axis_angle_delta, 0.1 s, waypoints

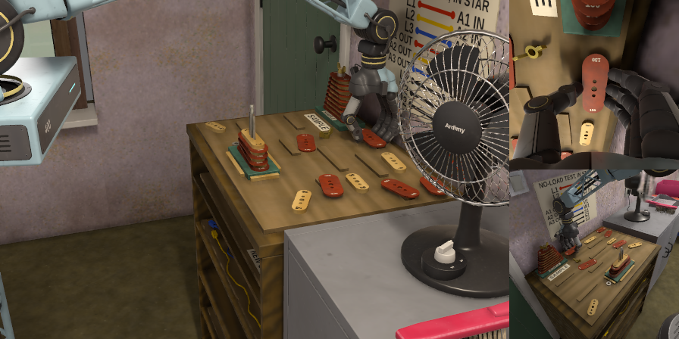R 835 469 35, 2 0 -100, 97 24 2, 40, tips 0 -32 175, 30 31 178, 0 31 178, -30 31 178. Camera 443 -1026 642, 6 90 -42, 100 -7 -1

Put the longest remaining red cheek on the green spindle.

position: -0.1 0.0 1.1; rotation: 0.12 -0.47 -0.88 0.6; gripper: 2.6; thumb: 0.0 0.7 -0.1; index: 0.0 -0.3 -0.1; middle: 0.0 -0.2 -0.1; ring: 0.0 -0.3 -0.1
